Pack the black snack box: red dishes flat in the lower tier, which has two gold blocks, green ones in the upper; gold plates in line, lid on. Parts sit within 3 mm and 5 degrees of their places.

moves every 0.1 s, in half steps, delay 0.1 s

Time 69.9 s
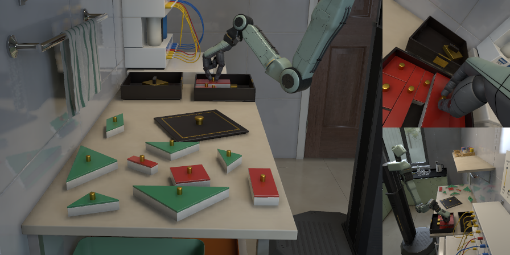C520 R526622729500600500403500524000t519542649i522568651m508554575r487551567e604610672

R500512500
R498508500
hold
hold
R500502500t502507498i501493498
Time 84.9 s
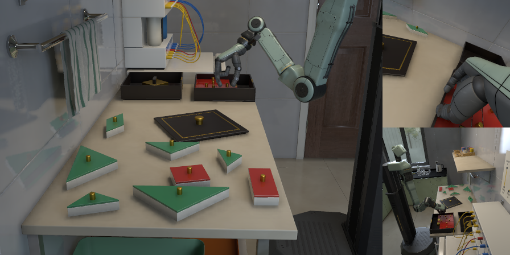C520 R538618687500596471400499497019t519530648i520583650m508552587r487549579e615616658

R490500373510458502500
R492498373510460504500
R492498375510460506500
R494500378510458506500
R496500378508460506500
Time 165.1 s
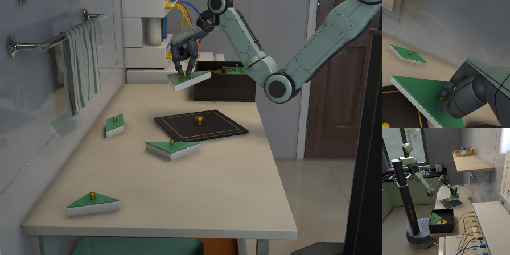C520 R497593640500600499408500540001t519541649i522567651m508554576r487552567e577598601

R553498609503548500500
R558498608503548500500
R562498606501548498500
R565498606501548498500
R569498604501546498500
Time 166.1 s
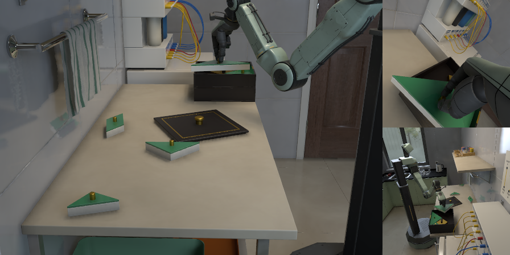C520 R532593697499600499473501596001t520541649i522567651m508554576r487552567e586593620

R514506518502510497500
R504506505
R500504500
hold
hold
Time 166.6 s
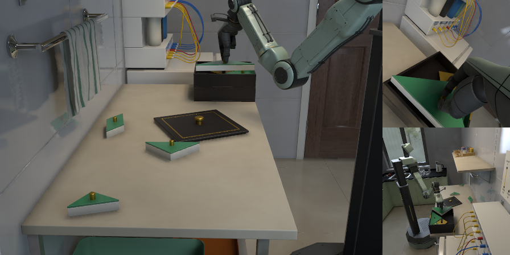C520 R537595703500600500482500598001t520541649i522567651m508554576r487552567e587592622

R498502499504502501500
R498506499507502500500
R501512498506502499500
R501518498
R498524493
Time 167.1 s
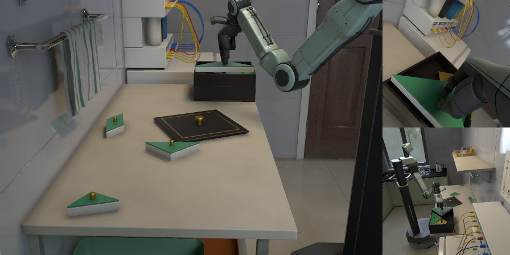C520 R537597703500600504483496599001t520541649i522567651m508554576r487552567e588594619

R497526488t503510497
R499522489
R499518494
R500514500
R500510500
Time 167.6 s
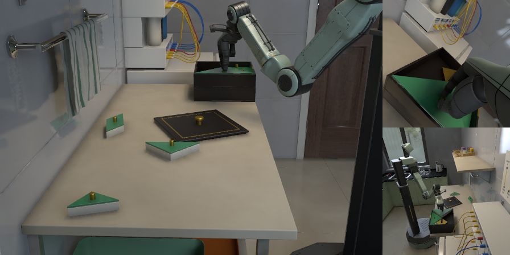C520 R536603701500600504483496599001t520541649i522568651m508554576r487552567e590598616

R500504500
R498500499
hold
hold
R498508499503498500500
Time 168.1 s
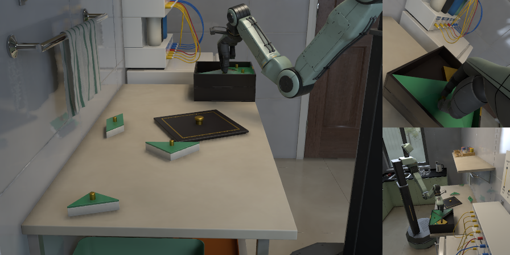C520 R536605701500600504483496599001t520541649i522568651m508554576r487552567e590598615

R500516497
R501518496501498498500
R501518498
R501514498
R501510498
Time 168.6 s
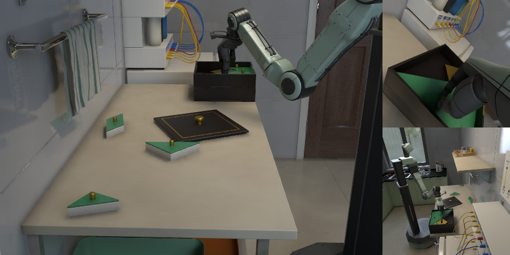C520 R537609701501600505482495598001t520541648i522568651m508554576r487552567e592600613

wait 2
R500502500t501507498i501492497
R500504500t500502499i500497499
Rt501500500i500501500
R501500498t500499500
R501490498i500501500
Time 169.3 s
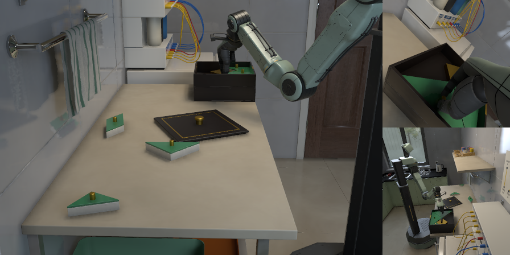C520 R537610701501600505482495598002t520540648i522568651m508554576r487552567e592600613

R500478500t500499500i500501500
R498466496t500497500i500503500
R496462489500498500500t500494500i499508499m500499503r500499503
R487474467500492500500t500491500i499511499m500500505r500499506
R477492442500486500500t499490500i498511499m500497506r500499506
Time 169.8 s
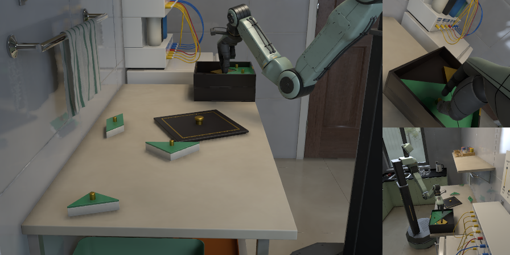C520 R536604700501600505481495598008t520536649i522573651m508554577r487551568e590599614

R466500413500482500500t500494500m500499508r500499507
R457498392498478499500t500498500i499503500m499501505r500499506
R455500382497476500500t500501500m499501505r500498505
R453500381497474500500t500502500i500499500m500500503r500499503
R453500381497474500500m500500503
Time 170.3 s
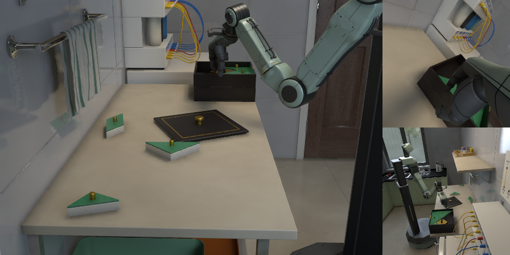C520 R526603675500600505464495593021t520528649i520584650m508553586r487549578e590604603

R451502379497474500500m500500502
R451502379498474499500
R451500379498474499500
R451500379496474499500
R453500381496474499500
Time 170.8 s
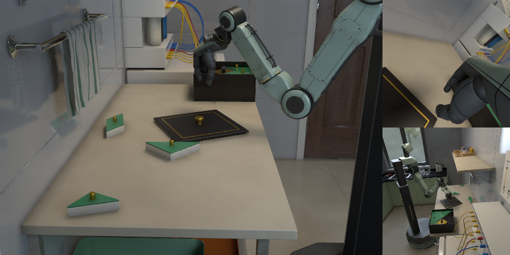C520 R513603642499600505442495581019t520530649i520583650m508552589r487549580e588608589

R451500379497474500500
R451500379497474500500
R451500379497474500500
R450500381497476500500
R450498381497476500500
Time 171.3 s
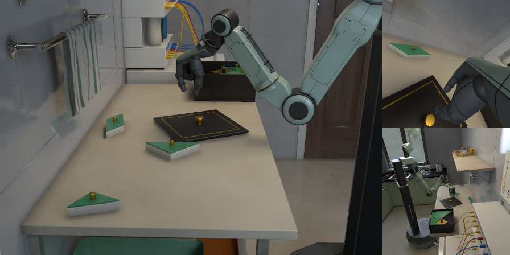C520 R500603608499600504424497565019t520530649i520583650m508552589r487549580e585608577

R451498379497474500500
R451500379497474500500
R451500379497474500500
R453500381497474500500
R452500382497474500500
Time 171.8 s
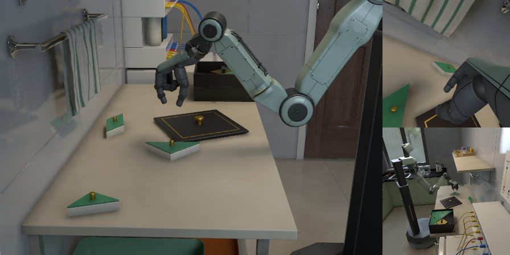C520 R486603575499600502411498545019t520530649i520583650m508552589r487549580e578605566

R450500381497474500500
R451500379497474500500
R451500379499474502500
R451498379499474502500
R451498379497476500500
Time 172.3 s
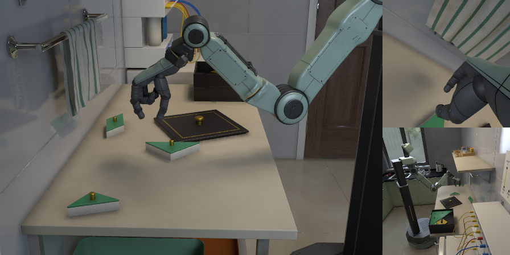C520 R472603542499600502402499521019t520530649i520583650m508552589r487549580e570598554

R452500382497476500500
R452500382497474500500
R451498379497474500500
R451498379499474502500
R452500382499474502500
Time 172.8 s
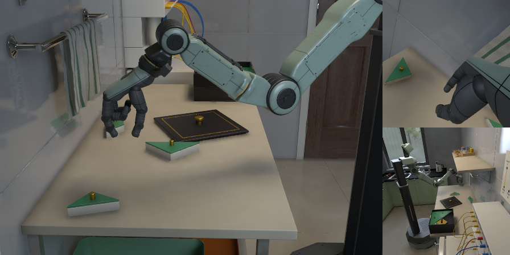C520 R459603508501600501400501497019t520530649i520583650m508552589r487549580e559586541

R455504395496478502500
R461508407496480502500
R469524426498484503500
R474544445498488503500
R484560465499492502500
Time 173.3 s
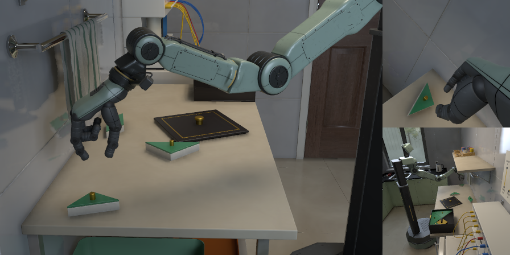C520 R448606480501600501403501477019t520530649i520583650m508552589r487549580e550569529

R493564487
R496554499
R498536503
R498516503
hold
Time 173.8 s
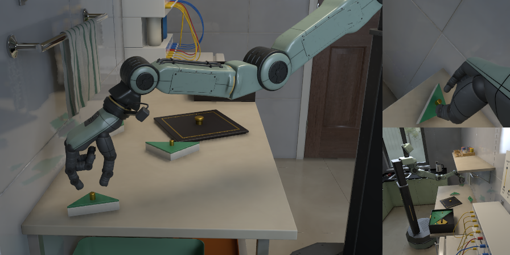C520 R446620475500600500404501473019t520530649i520583650m508552589r487549580e550567527

hold
R500502503
R499514502t500503500i500496500
R499524502t500504500
R499526502t500504500i501495500
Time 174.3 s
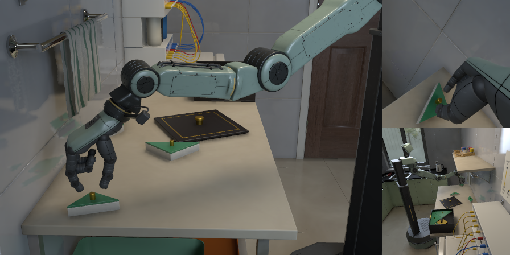C520 R446622476500600500404500473018t520530649i520582650m508552589r487549580e550567527

R499520502499502502500t500504500i501495500
R500510500t499504500i500495500
Ri500495500
R500500500t500504500i500495500
Rt500504500i500495500
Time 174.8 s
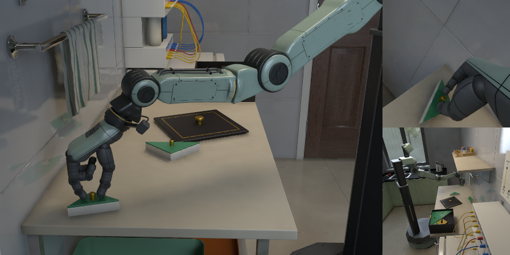C520 R445626476499600500403499474008t519537649i521575650m508552589r487549580e550568528

Rt500504500i501495500
Rt500504500i501495500
Rt500499500i500498500
Rt500503499i500496499m500500499r500500499
Rt501508498i501492497m500500497r500500496
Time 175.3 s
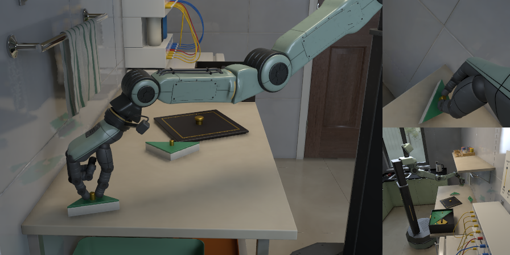C520 R445626476499600500403499474002t519540649i521569651m508552589r487549580e550568528

Rt501510497m500500496
Rt501510497i501491497m500500496r500500496
Rm500500496r500500497
Rt501509498m500500496r500500497
Rm500500496r500500497
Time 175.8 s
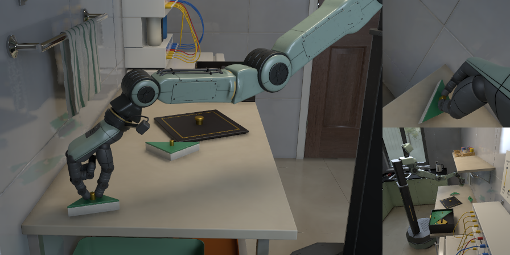C520 R445627476499600500403499474000t520541648i522568650m508552583r487549574e550568528

R500498500m500500496r500501497
R502490501
R502476504m500500497r500501497
R506450515500502500500
R510430530500506500500m500501497r500501498
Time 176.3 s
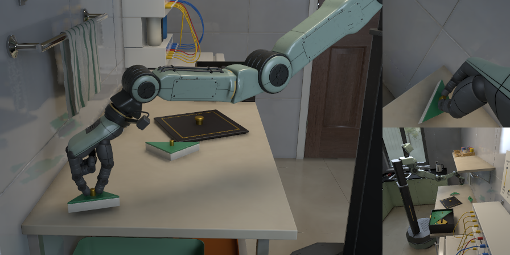C520 R446623477499600500403499474000t520541649i522568650m508553578r487550570e551569528

R515428549500512500500
R520436563500514497500r499502499
R522440573500516497500
R527436586501520498500
R533432598501522498500
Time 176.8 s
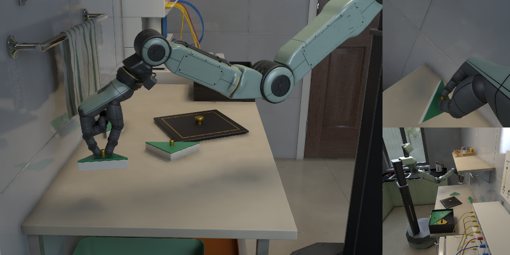C520 R451604493499600499401499487000t520541649i522568650m508554576r486552568e554577534

R536442611501524498500
R538462618502526497500
R537482622502528497500
R537494622501528498500
R537498622501528498500
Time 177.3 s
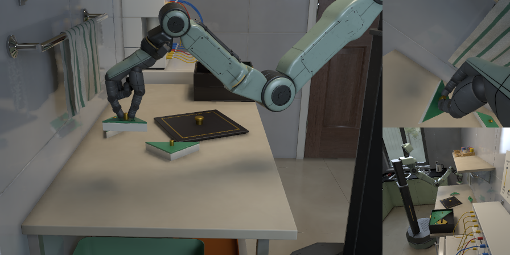C520 R460593521499600499400499509000t520541649i522568650m508554576r486552568e558586545

R537498622502526497500
R537500622502526497500
R540502622501528498500
R540500622501528498500
R537500622501528498500
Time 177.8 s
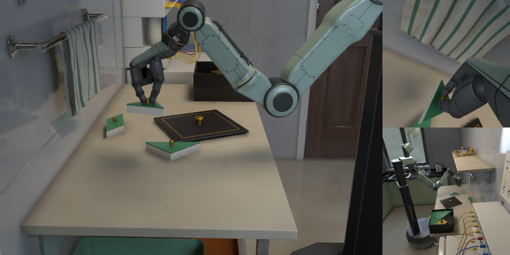C520 R472593557499600499407499536000t520541649i522568650m508554576r486552568e564595558

R537500622501528498500
R537500622501528498500
R539500620501528498500
R539500623501528498500
R539500623502528497500
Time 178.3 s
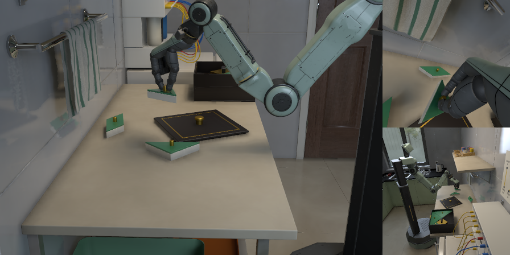C520 R483593591499600499419499559000t520541649i522568650m508554576r486552568e569599571

R539498620501526498500
R537500619501526498500
R539500620501528498500
R539498620501528498500
R539498620503528500500
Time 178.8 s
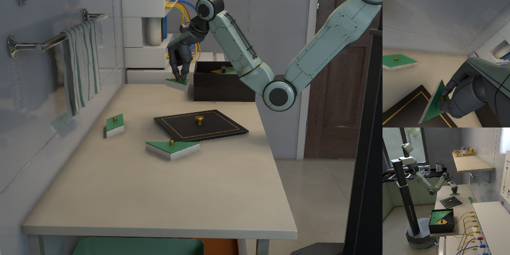C520 R494593625500600499438501578000t520541649i522568650m508554576r486552568e572599585

R538500618503526500500
R538500618503526500500
R537498619502528501500
R539498620500528500500
R539500620501526498500
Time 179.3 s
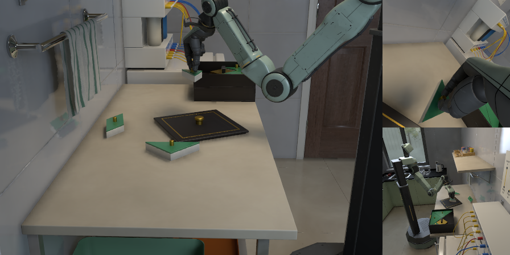C520 R504593655500600499458500591000t520541649i522568650m508554576r486552568e574596599

R537498619503526500500
R538498618503528500500
R538498618502528501500
R537498619502526501500
R537498619503526500500
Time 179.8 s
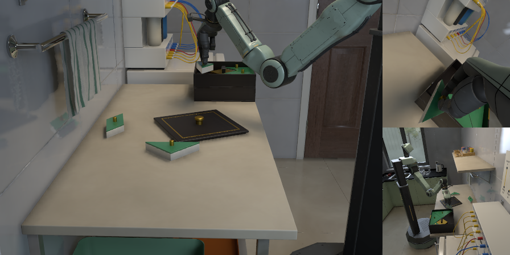C520 R516593691500600499485501599000t520541649i522568650m508554576r486552568e575589615

R536498614503526500500
R532498606503524500500
R523500581503518500500
R515504552504512501500
R506506528504508501500
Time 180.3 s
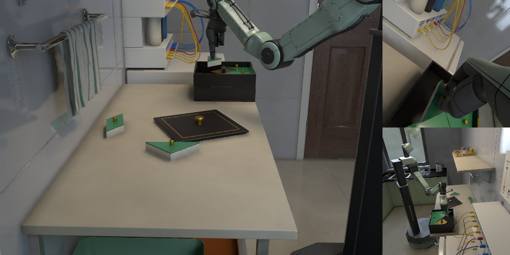C520 R525594717501600499505501600000t520541649i522568650m508554576r486552568e576578630

R501508508
hold
R498502499
hold
hold
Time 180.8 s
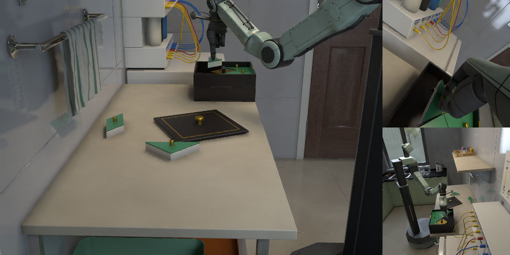C520 R526595721500600500508500600000t520541649i522568650m508554576r486552568e576577631

R500512500499496502500
R500526500497492500500
R502530501
R500528500
R500530497
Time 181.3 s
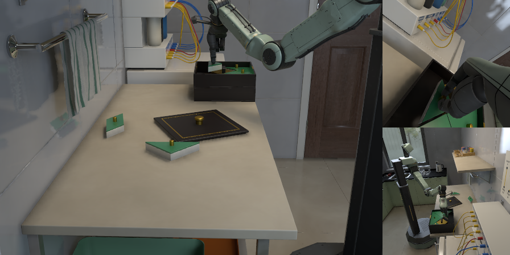C520 R526601721500600499505501600000t520541649i522568650m508554576r486552568e578578631

R500528497
R500524500
R502522501
R510520500
R517518498
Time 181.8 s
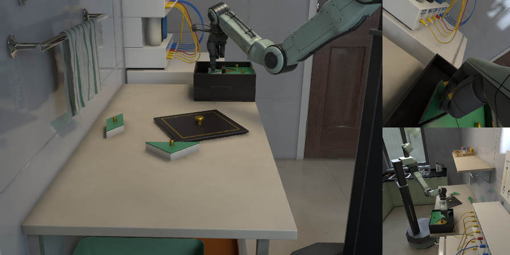C520 R526608721500600499505501600000t520541649i522568650m508554576r486552568e579581629

R511512499
R504506501
hold
hold
hold
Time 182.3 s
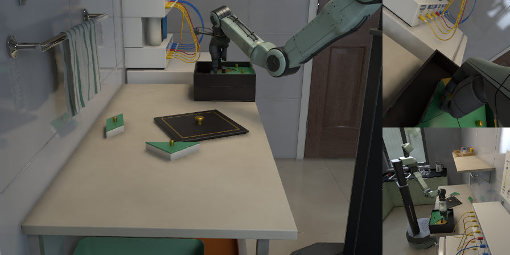C520 R528610721500600499505501600001t520541649i522569650m508554576r486552568e581583628

R500502500t501505499i501496499
Rt499500500i500499500
Rt500499500i500501500
R500500500
R500492500t500499500i500501500
R498480496t500499500i499502500
R490466487500496500500t500495500i499506500m500500501r500500501
R479462474500494500500t500492500i499509500m500500502r500498505
R461474452500492503500t500490500i498511500m500499508r500499506
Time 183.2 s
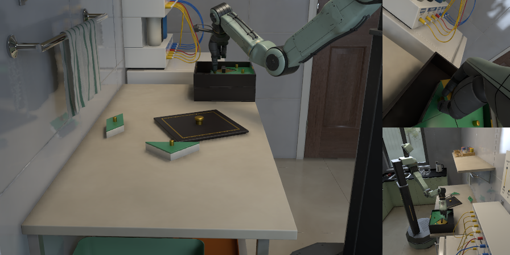C520 R527607720500600499504501600006t519538649i521572650m508554576r486552568e580583628

R445490430499488504500t500494500i499508500m500499506r500499506
R435498414499484504500m500497506r501499506
R426500406499482504500m500498505r501498505
R423500406499482504500m500499504r500498504
R423502406499482504500r500499502
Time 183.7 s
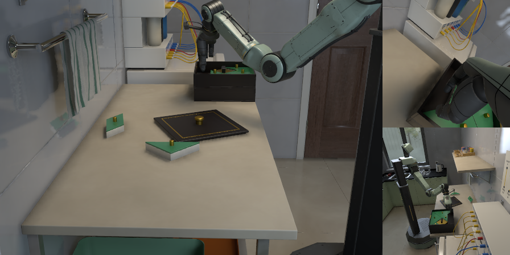C520 R511603700496600499491500600019t519529649i520583650m508550585r487549577e575587619

R425500404498480506500m500501502
R425500404498480506500
R425500404498482506500m500501502
R425500404498482506500
R423500406498482506500m500501501
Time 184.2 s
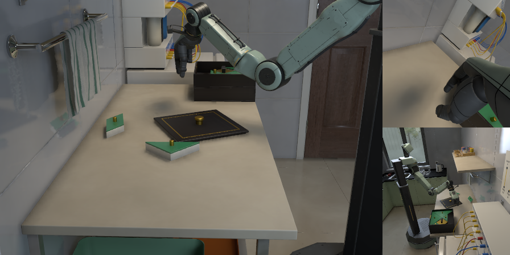C520 R489603674492600498473500596019t519529649i520583650m508551588r487548579e569589607

R423500406496482505500
R423500406496482505500
R423500406498482506500
R425500404498482506500
R425498404498480506500
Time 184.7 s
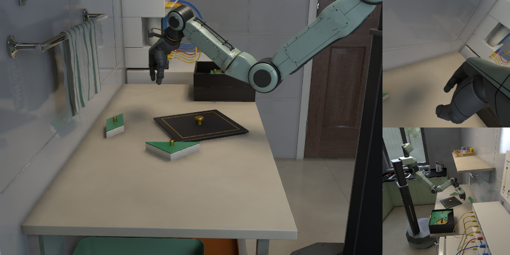C520 R468603647488599494457500590020t519529649i520583650m508552589r487548579e561588596

R425498407495480506500
R425502407495482506500
R427508411498484506500
R433516416496484505500
R447534434496488505500
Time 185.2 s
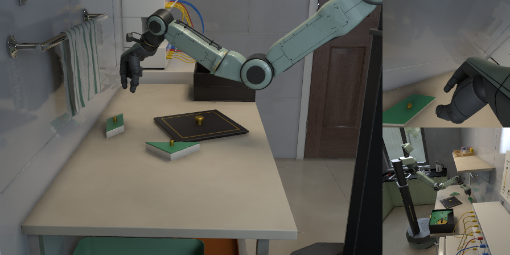C520 R446604621485598489442500581020t519529649i520583650m508552589r487548579e553582586

R463554456498492503500
R481562478500494503500
R495558494500498503500
R502542501
R502524501
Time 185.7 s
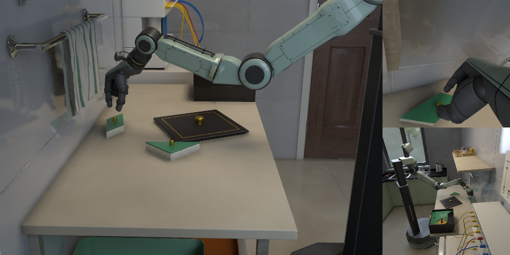C520 R437617610485598487436500577020t519529649i520583650m508552589r487548579e551582582

R500512503
hold
hold
hold
hold
R500512500t500503500i500496500
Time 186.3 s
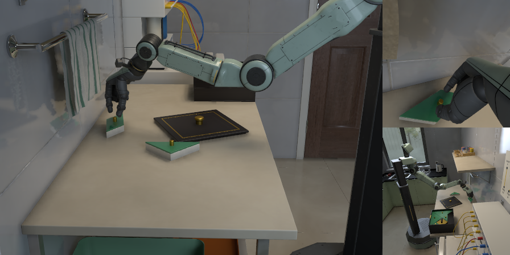C520 R437621610484598487436500577020t519529649i520583650m508552589r487548579e552583582

R500524500t501506500i501493500
R500524500498500499500i501493500
R500518500t500505500i501493500
R500510500t500505500i501493500
R500504500t500505500i501493500
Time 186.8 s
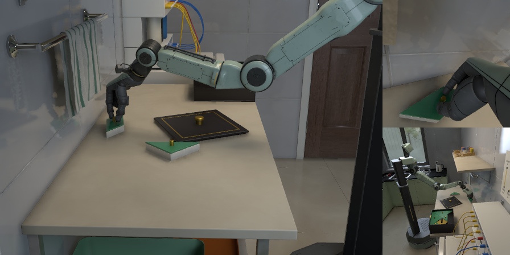C520 R437626610485598486436501577009t520536649i521575651m508552589r487548579e553583582

Rt500505500i501493500
Rt500505500i501493500
Rt500505500i500499500
Rt500504499i500495498
Rt500508497i501491496m500500497r500500497
